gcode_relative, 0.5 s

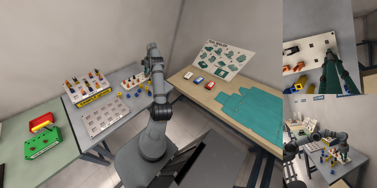R 586 -433 33, 17 0 -99, 50 -86 9, 27. Base. Camera 0 119 653, 51 -42 -75, -64 -77 0

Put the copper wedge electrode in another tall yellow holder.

G91 G1 X-3.1 Y4.0 Z30.5 A0.0 B0.0 C0.0 S16.9
